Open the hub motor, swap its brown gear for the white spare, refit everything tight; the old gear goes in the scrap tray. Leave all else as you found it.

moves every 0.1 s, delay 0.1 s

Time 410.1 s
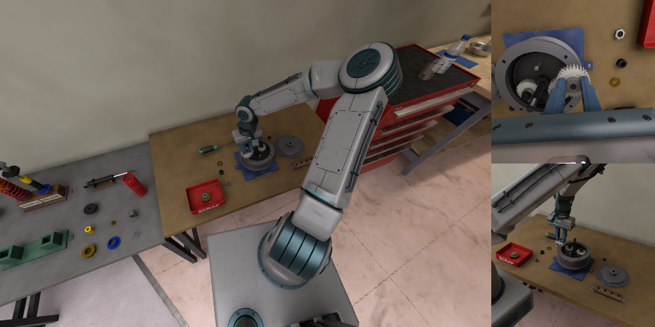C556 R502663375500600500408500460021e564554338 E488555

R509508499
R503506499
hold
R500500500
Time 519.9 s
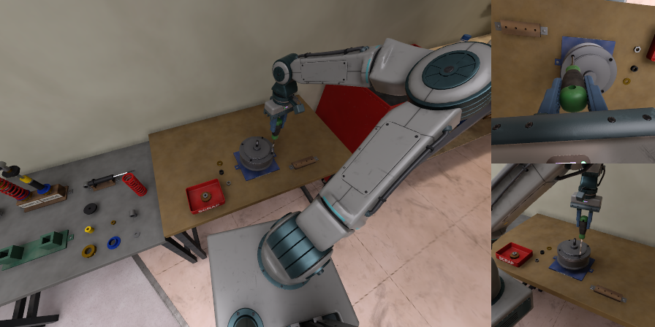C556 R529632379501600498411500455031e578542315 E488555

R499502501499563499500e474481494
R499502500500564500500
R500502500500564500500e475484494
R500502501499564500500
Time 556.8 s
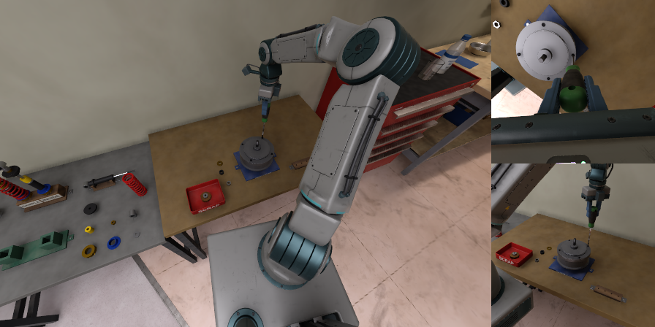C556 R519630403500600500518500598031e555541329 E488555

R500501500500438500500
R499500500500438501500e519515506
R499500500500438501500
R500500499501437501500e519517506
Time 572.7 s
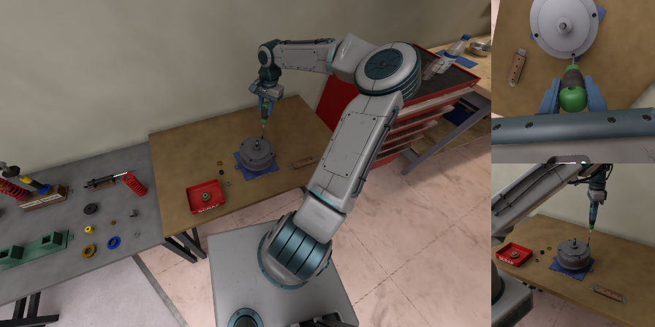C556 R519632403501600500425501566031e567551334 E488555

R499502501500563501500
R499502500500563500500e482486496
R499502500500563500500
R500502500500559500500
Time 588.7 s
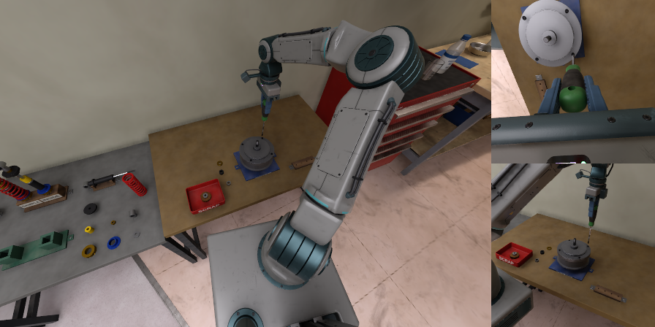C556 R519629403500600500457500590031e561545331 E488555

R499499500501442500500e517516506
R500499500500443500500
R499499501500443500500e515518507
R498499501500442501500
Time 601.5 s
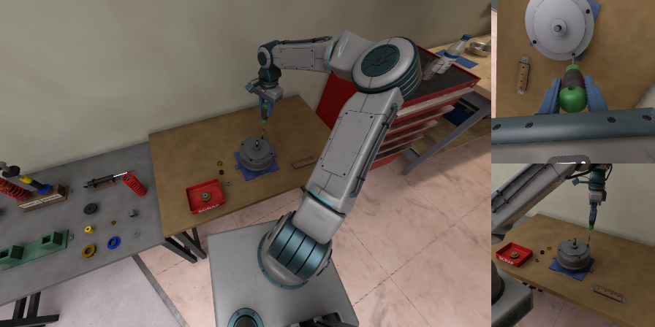C556 R519633403501600500428501570031e566549333 E488555

R500502500500543501500
R499502500500554500500e485488496
R499502500500553500500
R499502500500535500500
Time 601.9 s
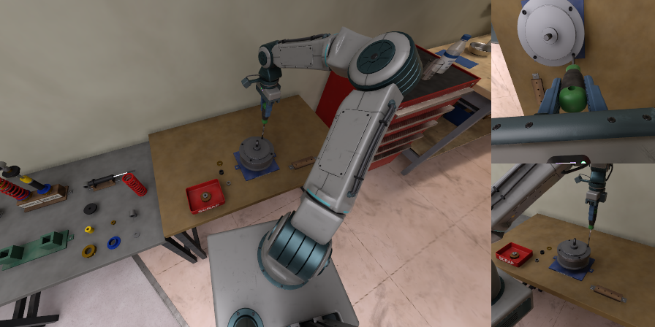C556 R519633403501600500468500595031e562546332 E488555

R500502500500516500500
hold
hold
R500502500500527500500e494496499
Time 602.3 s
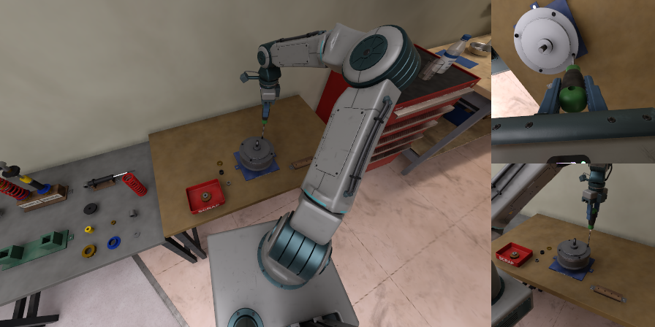C556 R519633403501600500497500600031e559544332 E488555

R500502500500547500500
R499502500500538500500
R500502500500517500500
hold
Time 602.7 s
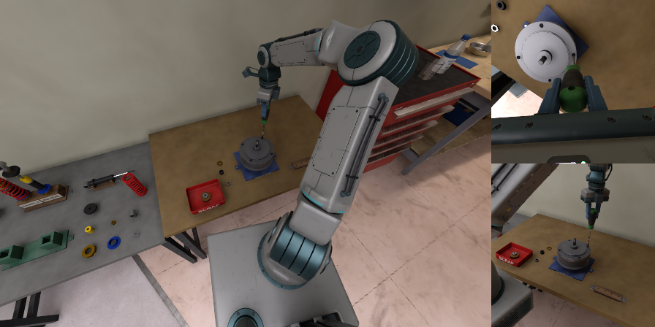C556 R519633403501600500537500593031e556542331 E488555

hold
R500493500500492500500
R500484499500477500500e508500496
R498476497500459501500e513501494
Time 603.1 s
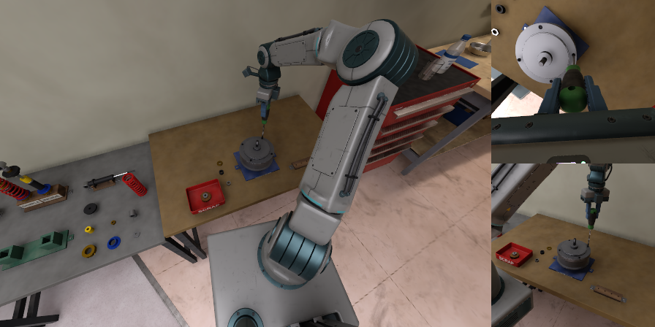C556 R519632403501600500535500594031e556542330 E488555

R497476494500447501500e516502494
R495478491500441501500e516502494
R494480487500440500500e517502494
R493482484500440500500e517503494
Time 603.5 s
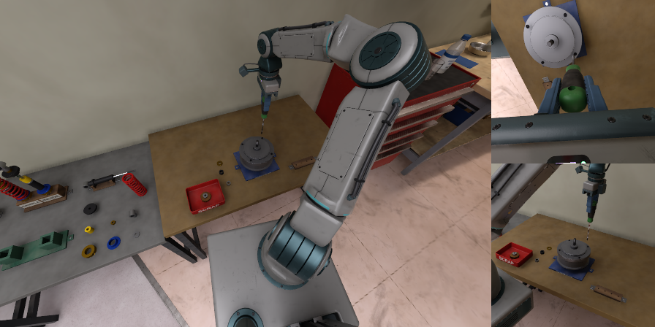C556 R518623401500600500467500595031e561542328 E488555

R491485482500440501500e517505494
R490489480500440501500e517507496
R489492479501440500500e518509497
R489494478501440500500e518511500
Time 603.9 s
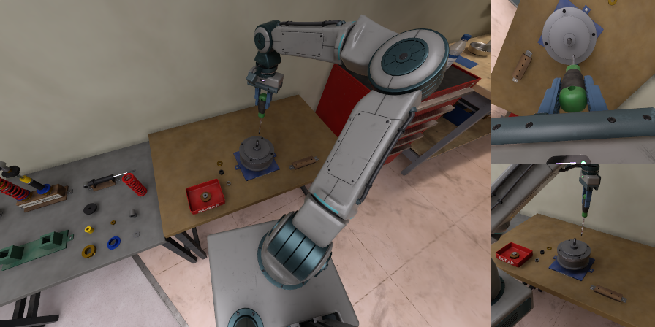C556 R514616393500600500407500537031e569544325 E488555

R489497477500440500500e518514502
R489499477500440500500e517516505
R489502477500440500500e516519507
R489504478500440501500e515522509
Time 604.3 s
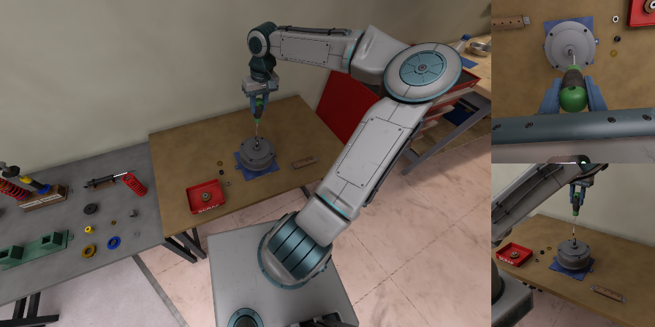C556 R510615384500600500412500453031e576549326 E488555

R489507479500440501500e514525511
R490510480501440501500e513527513
R490513481501440501500e511529515
R492517485500440501500e509532517
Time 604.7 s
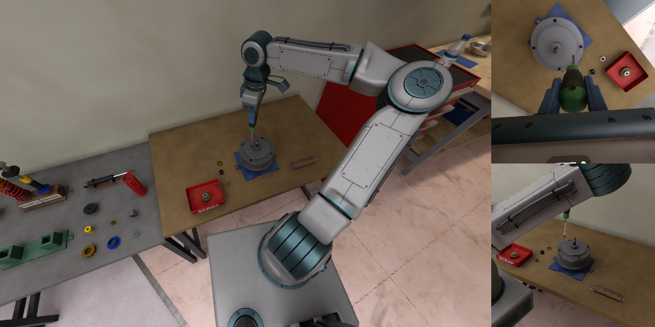C556 R506617375500600500478500402031e582559330 E488555

R495521489500444500500e507533517
R497522494500464500500e505526513
R499521498500486500500
R500513499
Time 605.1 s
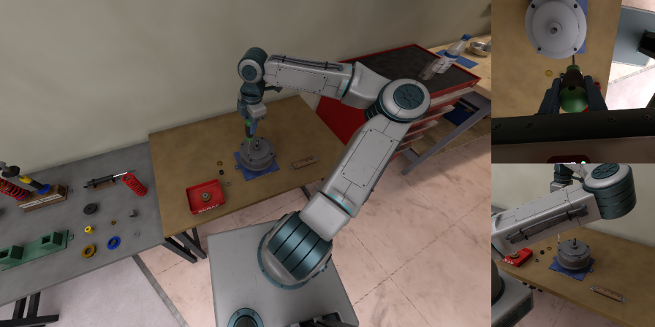C556 R503626371499600500549500413031e585572337 E488555

hold
R500500500500500500500
hold
hold
R505501500500508500500
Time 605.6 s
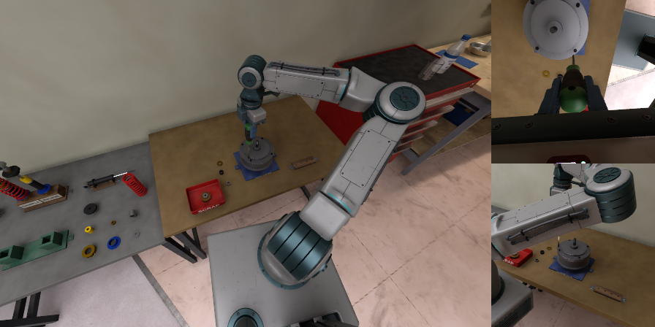C556 R503629371500600499551500414031e585573337 E488555

R509503499500516500500
R508504499500520500500
R502504499500519500500e501495496
R500505500500513500500
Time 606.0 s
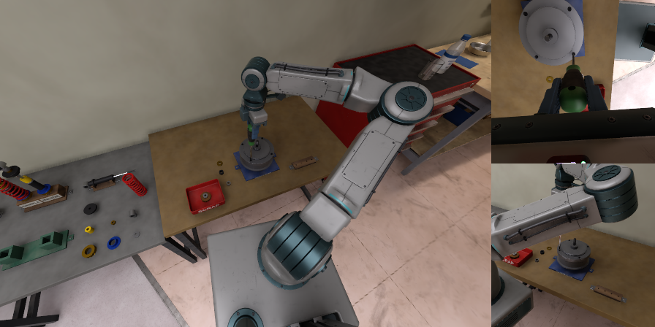C556 R506630370499600500534500406031e587571335 E488555

R500506500500509500500
R501504500500526500500
R500503500499547499500e494480492
R499502500499559499500
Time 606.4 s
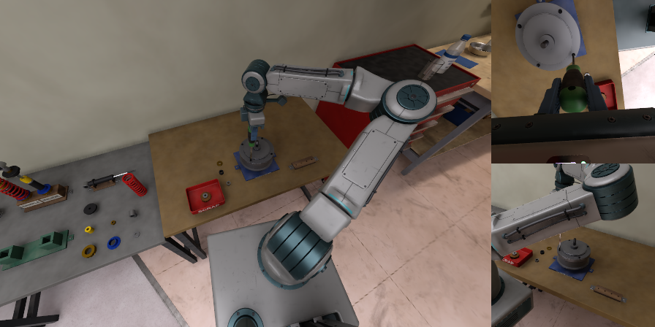C556 R506632370499600500510500401031e586569334 E488555

R500502500499562499500e489472488
R500502500500563500500
R500502500500563500500e486471486
R499502500500563499500
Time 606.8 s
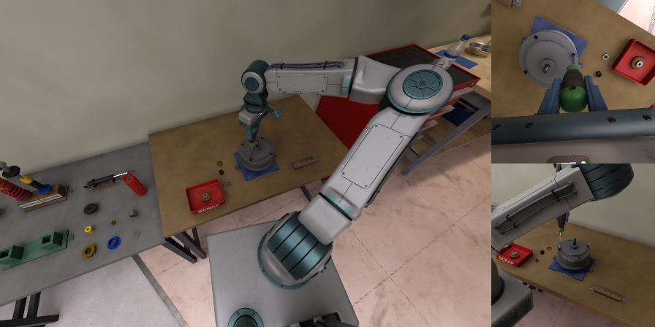C556 R506632370499600500431500428031e582557329 E488555

R499502500499563499500e480471485
R499502500500563500500
R500502500500563500500e476472484
R499502500500562499500
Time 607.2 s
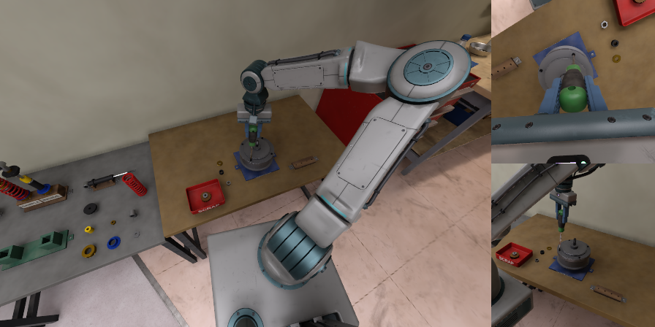C556 R506632370500600500400500509031e574545322 E488555

R499502500500562499500e471474486
R499502500500563499500
R499502500500563499500e471479486
R499502500500563499500
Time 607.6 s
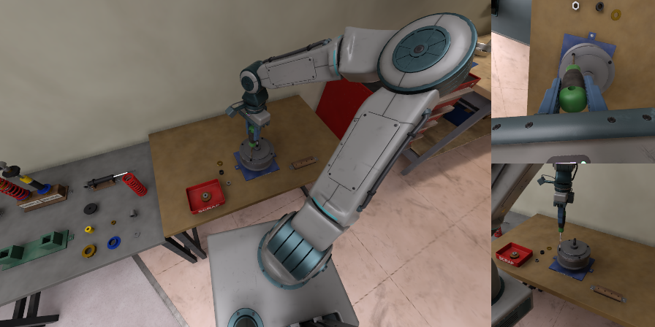C556 R506632370500600500445501583031e563534316 E488555

R499502500500558499500e473485489
R499502500500538500500
R500502500501515500500
hold
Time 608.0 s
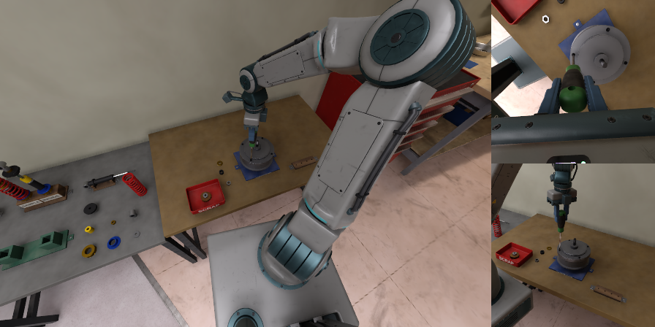C556 R506632370501600499518500598031e553528312 E488555

hold
R500496500501476500500e510504502
R500492500501453500500e520508503
R501493500501442500500e526513507
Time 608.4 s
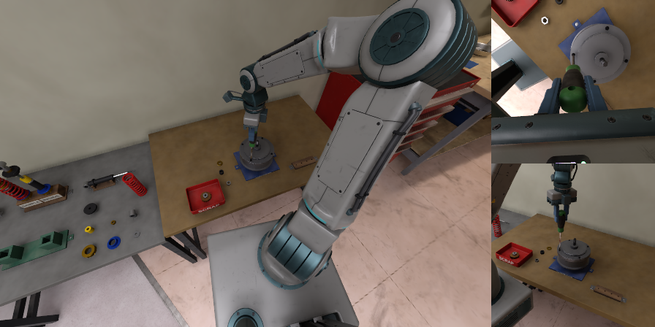C556 R506632369501600500509500600031e554529312 E488555

R501498500500442500500e528518512
R500501501500442500500
R500501501500441500500e528522515
R500500500501441501500e528525516
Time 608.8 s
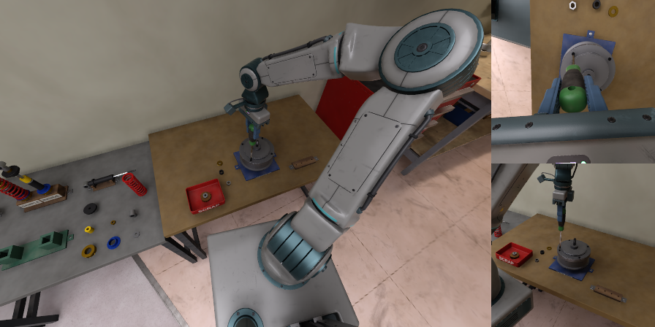C556 R506630369501600500433500574031e565535315 E488555

R500500500501442501500e527527516
R500500501500442500500
R500500501500442500500e521529516
R500500501501442500500e520531516
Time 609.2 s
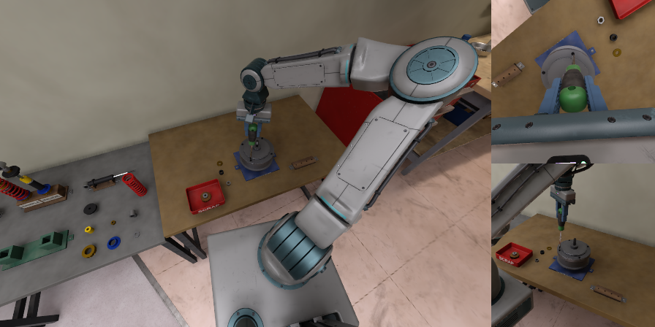C556 R506630370500600501400500499031e575546322 E488555

R501500500501442500500
R500500500501442500500e515529515
R499500500500442500500
R499502501500441501500e511530515
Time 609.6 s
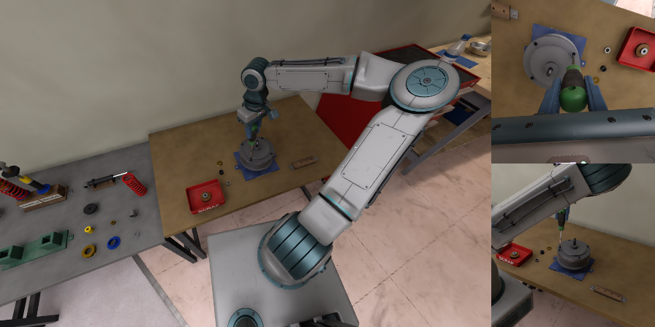C556 R506630370500600501433500425031e583558328 E488555

R500503500500445501500
R500505500501465500500e505520509
R500506500501490500500
R499505499500521500500
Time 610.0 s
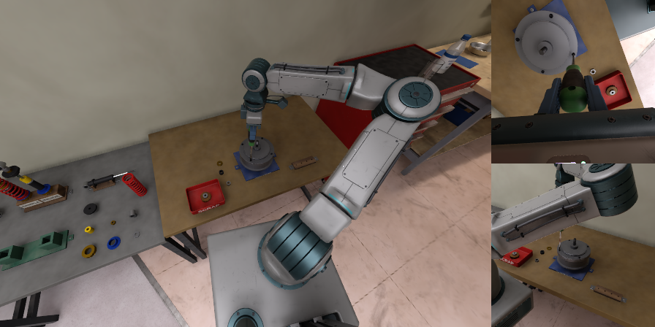C556 R506631370499600500498500400031e586568333 E488555

R500503500500545500500e494479491
R500502500500557499500
R500502500499559499500e489473488
R500502500499559500500
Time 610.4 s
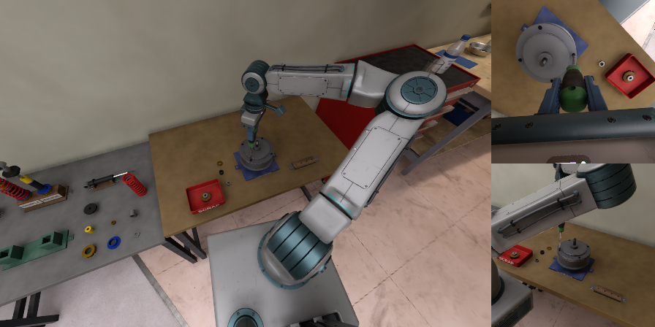C556 R506632370500600500451500413031e584562331 E488555

R500502499500560500500e485472486
R499502499500560499500
R499502500500560499500e480472486
R500502500499559500500
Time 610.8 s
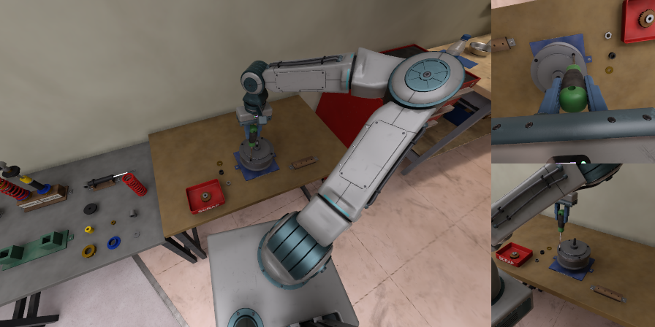C556 R506632370500600501402500478031e578550325 E488555

R500502500500559500500e478473485
R499502499500560500500
R499502499500560499500e472475486
R499502500500559499500
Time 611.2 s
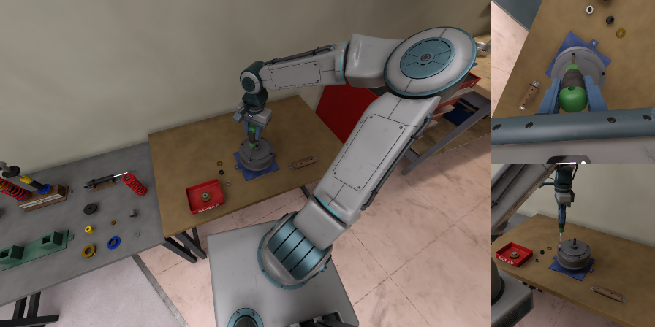C556 R506632370500600500419500558031e569539319 E488555

R499502500500559500500e473481487
R500502500500559500500
R499502500500559500500e473484489
R499502500499560500500
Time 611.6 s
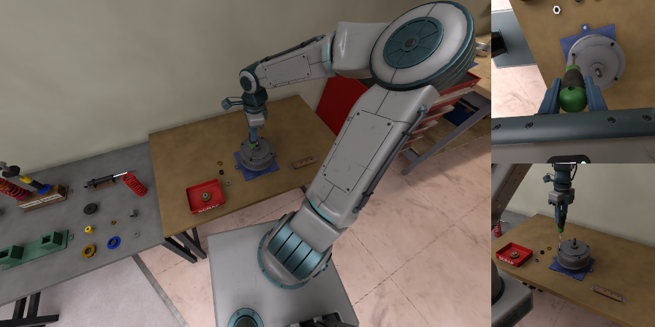C556 R505632369501600500488500599031e558531314 E488555

R499502500499556499500
R500502499500536500500e477491491
R500502499500515500500
R500502499500503500500
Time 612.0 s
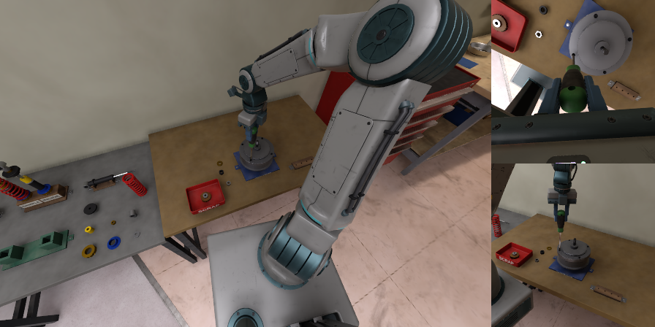C556 R505632369501600500557500582031e547526310 E488555

R500502500
R500501500500496500500
R501496500500475500500
R501492500500452500500e517504501
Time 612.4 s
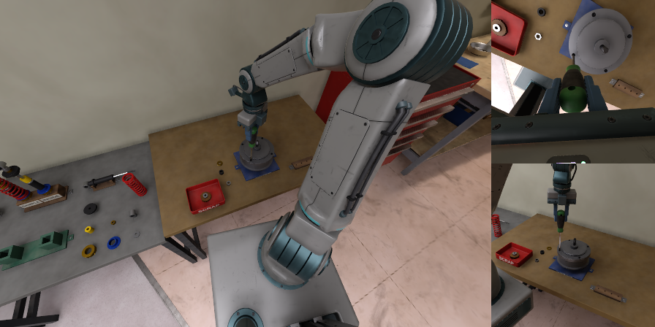C556 R505632369501600500557500582031e546525309 E488555

R501493500500440500500e524508505
R501498500500438501500e527512510
R501501501500438501500e529515512
R501501501501438500500e530518513
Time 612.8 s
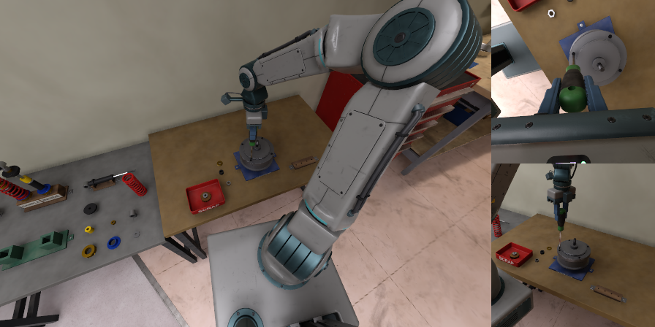C556 R505630369501600500484500599031e555528311 E488555

R501500500501438500500
R500500500500438500500e530524516
R500500501500438500500
R500500502501438501500e529529517
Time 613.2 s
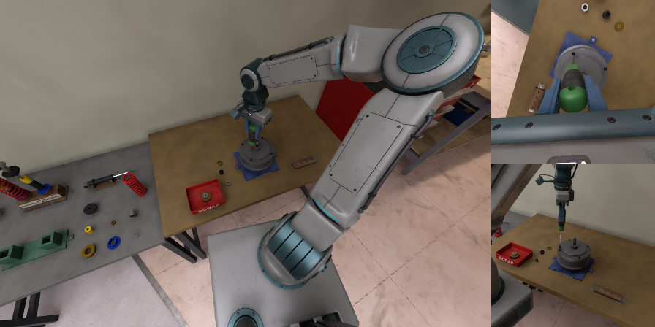C556 R506630370501600500413500550031e567537317 E488555

R500500501501437501500
R500500500501437500500e524531518
R500500500501438500500
R500500500500438500500e518532517
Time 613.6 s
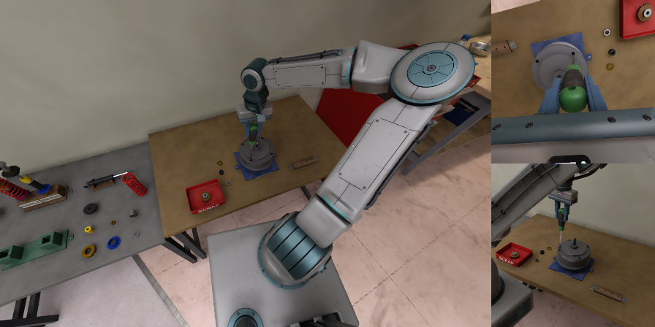C556 R506630370500600501407500463031e578549324 E488555

R500500500500438500500
R499500501501438500500e513532516
R499500501501438500500
R500501500501437500500e509531515
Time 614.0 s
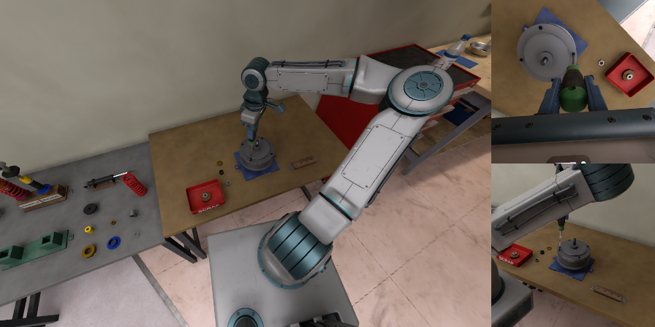C556 R506630370499600500470500405031e584562330 E488555

R500500500501437501500
R500501499500437501500e505529513
R500502499501438500500
R499503500501442500500e502527512
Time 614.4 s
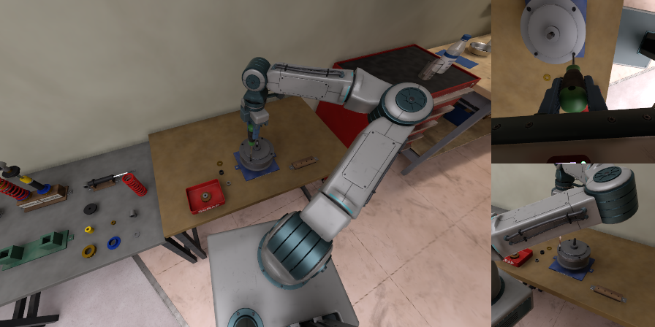C556 R506631370499600499556500417031e587574336 E488555

R499505500501462500500
R500506500500489500500
R500504500499522500500
R500503500499548500500e499482492
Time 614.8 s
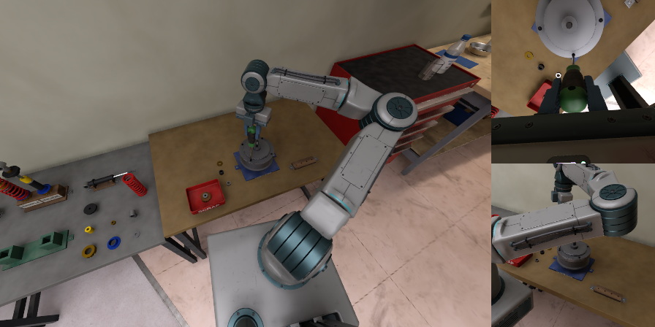C556 R506632370500600500591500458031e588581339 E488555

R500502500499561499500
R500502500499563499500e496475489
R500502500499564499500
R500502500499564500500e494473488
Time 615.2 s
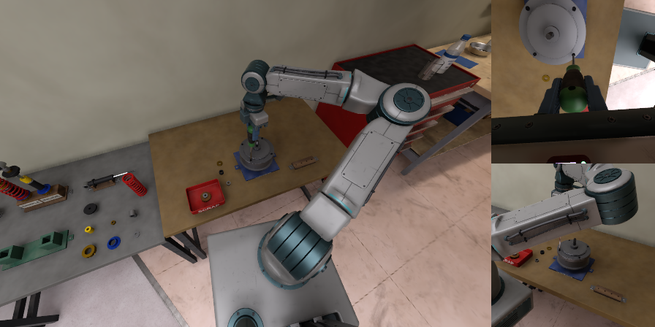C556 R506632371500600500537500407031e587572336 E488555

R500502499500564500500
R500502499500564499500e490471487
R500502500499564499500
R500502500499563500500e485471486
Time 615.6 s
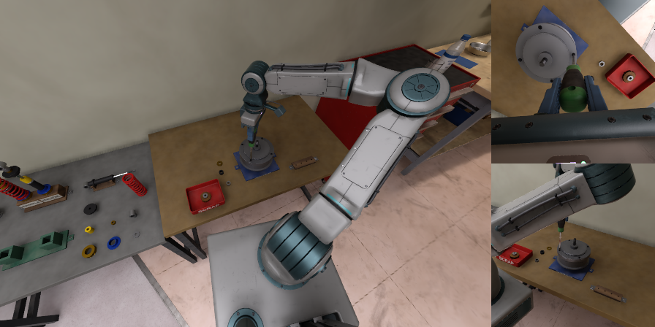C556 R506632370500600501451500413031e583560330 E488555

R500502500499563500500
R500502499500564500500e480470484
R499502499500564499500
R499502499499564499500e475472485
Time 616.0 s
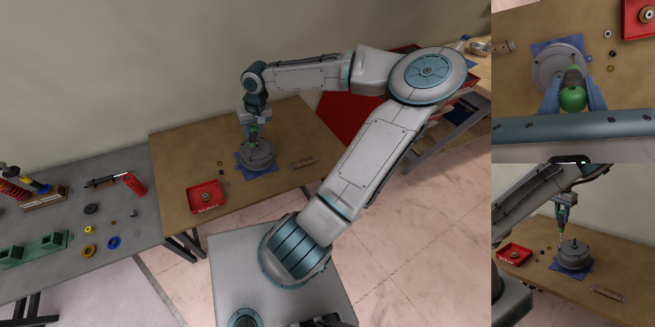C556 R506632370500600500401500484031e576548324 E488555

R499502500499564500500
R499502500500563500500e472475485
R499502499500563500500
R499502499500563500500e470479486
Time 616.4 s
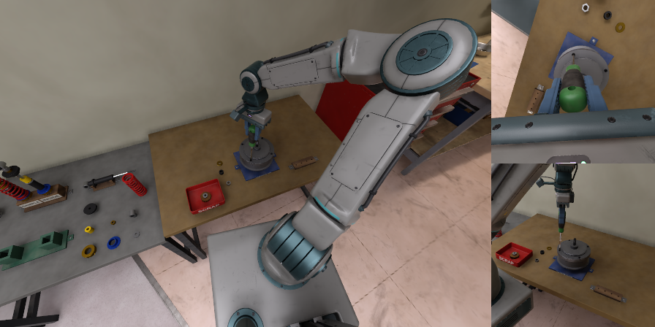C556 R506632370500600500426500567031e566537318 E488555

R499502500500564500500
R499502500499564500500e472485489
R499502500499564500500
R499502499499559499500
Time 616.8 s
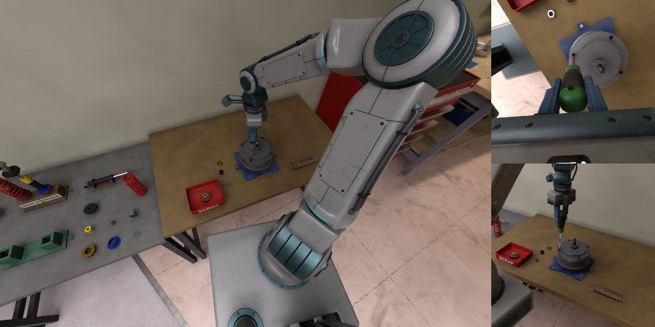C556 R505632370500600500506500600031e554529312 E488555

R500502499500538499500e477491493
R500502499500516500500
hold
hold
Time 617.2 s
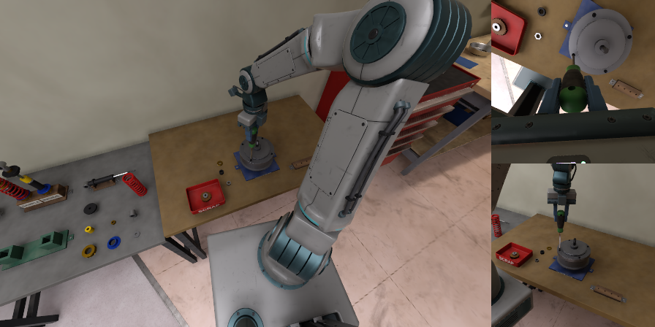C556 R505632369501600500558499581031e545525309 E488555

R500496500500475500500
R500492500500451500500e515504501
R501493500500439500500e523508505
R502498501500438500500e526511509
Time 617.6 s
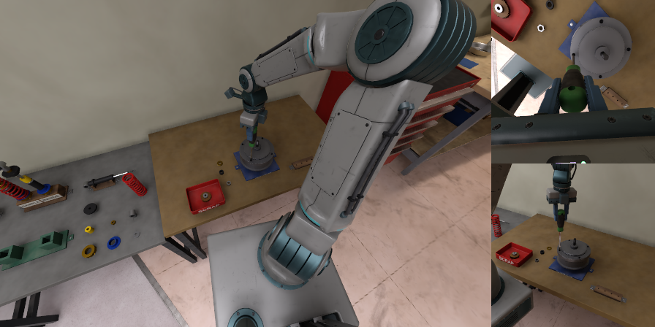C556 R505631369501600500529500596031e548525308 E488555

R501501501501437501500
R500500501501438501500e530516513
R501500500501438500500
R501500501500438500500e531523516
